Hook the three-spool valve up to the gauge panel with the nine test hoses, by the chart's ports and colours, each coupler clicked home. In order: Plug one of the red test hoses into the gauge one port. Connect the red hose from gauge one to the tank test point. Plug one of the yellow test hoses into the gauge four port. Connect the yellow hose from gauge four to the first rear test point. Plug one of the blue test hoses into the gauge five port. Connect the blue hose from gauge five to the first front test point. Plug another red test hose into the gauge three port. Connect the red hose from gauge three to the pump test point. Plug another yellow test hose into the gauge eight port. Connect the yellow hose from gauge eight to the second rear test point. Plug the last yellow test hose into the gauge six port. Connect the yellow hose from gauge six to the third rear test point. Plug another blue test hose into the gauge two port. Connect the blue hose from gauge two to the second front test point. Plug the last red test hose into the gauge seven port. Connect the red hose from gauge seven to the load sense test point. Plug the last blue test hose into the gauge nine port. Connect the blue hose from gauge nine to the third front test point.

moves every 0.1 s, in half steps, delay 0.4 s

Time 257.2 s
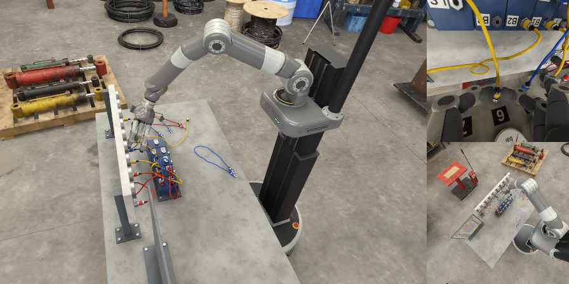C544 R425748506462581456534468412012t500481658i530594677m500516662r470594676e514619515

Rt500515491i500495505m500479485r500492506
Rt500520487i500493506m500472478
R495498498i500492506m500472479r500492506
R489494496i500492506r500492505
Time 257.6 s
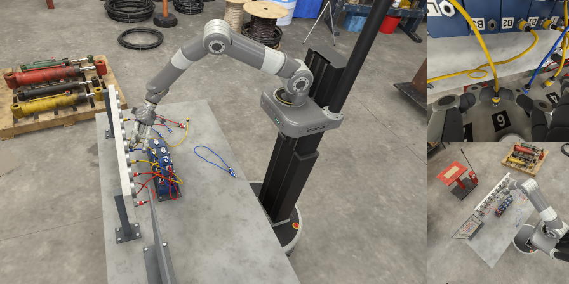C544 R426749505462581456531466411005t500482658i530623658m500511661r470623658e514619515

R487494495t500518489i500492506r500492505
R482494495i500492505r500492505
R480494494i500492505r500492505
R479492492i500492505m500472480r500493504
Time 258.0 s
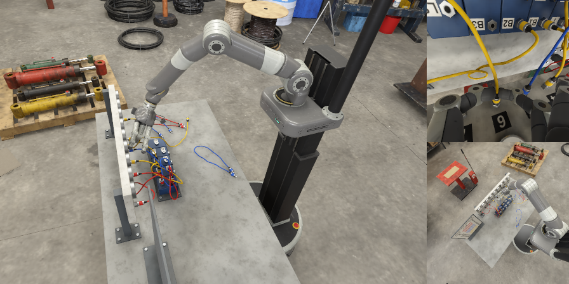C544 R426750505463581456531466411001t500485657i530617663m500509659r470616664e514620515

R476492491i500492505r500492504
R482496493t500518489i500493504r500493504
R482492493
Rr500495503
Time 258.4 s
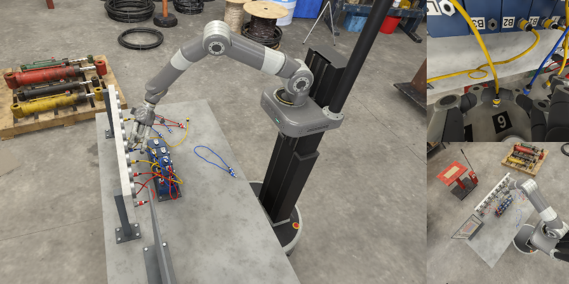C544 R425750505463582456530466411001t500485657i530607670m500509659r470607670e514620515

hold
Ri500498501
R483494492
R489492494
